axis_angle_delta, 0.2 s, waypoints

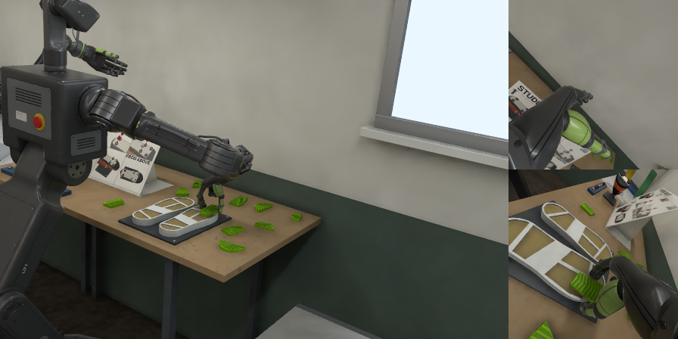R 421 -297 852, 2 -4 -100, -2 100 -4, 55, tips 15 11 125, 24 82 125, 7 82 125, -10 40 66, -21 39 59. L 517 269 1263, 43 -89 -16, -78 -45 43, 96, tips 15 12 123, 21 -106 124, 4 -106 125, -13 -107 122, -28 -104 102. Base. Camera -969 -1342 1545, 80 51 -30, 56 -82 9

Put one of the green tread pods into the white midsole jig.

right position: 0.0 0.0 -0.7; rotation: 0.07 -0.99 -0.15 0.1; gripper: 5.6; thumb: 0.0 0.0 0.0; index: 0.0 0.0 0.0; middle: 0.0 0.0 0.0; ring: 0.0 0.0 0.0; little: 0.0 0.0 0.0
left position: 0.0 0.0 0.0; rotation: -0.07 -0.99 -0.10 0.1
base: 0.0 0.0 0.0
